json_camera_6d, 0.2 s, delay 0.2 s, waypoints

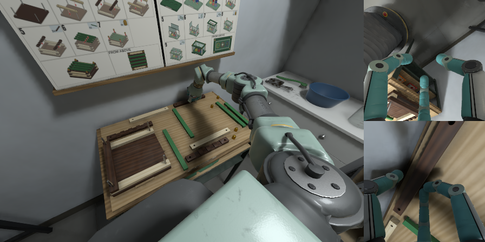R 67 -145 894, -17 44 88, 44 83 -33, 27, tips 0 -50 147, 7 3 141, -6 3 141. L -488 349 243, 0 69 72, -95 22 -21, 49, tips 0 33 147, 28 -17 146, -28 -16 147. Base. Head -34 46. Camera 715, 0 -70 -72
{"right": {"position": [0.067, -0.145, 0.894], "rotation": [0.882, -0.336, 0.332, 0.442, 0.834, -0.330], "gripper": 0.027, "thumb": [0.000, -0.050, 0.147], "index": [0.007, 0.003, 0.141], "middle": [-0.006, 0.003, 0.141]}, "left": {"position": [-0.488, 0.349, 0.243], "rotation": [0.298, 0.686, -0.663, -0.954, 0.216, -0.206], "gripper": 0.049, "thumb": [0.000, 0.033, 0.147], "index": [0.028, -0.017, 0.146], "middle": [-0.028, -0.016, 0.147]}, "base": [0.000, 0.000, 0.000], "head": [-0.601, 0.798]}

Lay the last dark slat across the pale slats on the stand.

{"right": {"position": [0.067, -0.145, 0.894], "rotation": [0.878, -0.341, 0.336, 0.449, 0.829, -0.333], "gripper": 0.011, "thumb": [0.000, -0.050, 0.147], "index": [-0.002, -0.002, 0.137], "middle": [0.004, -0.002, 0.137]}, "left": {"position": [-0.488, 0.349, 0.243], "rotation": [0.301, 0.686, -0.662, -0.954, 0.217, -0.209], "gripper": 0.049, "thumb": [0.000, 0.034, 0.146], "index": [0.028, -0.017, 0.147], "middle": [-0.028, -0.017, 0.147]}, "base": [0.000, 0.000, 0.000], "head": [-0.588, 0.788]}
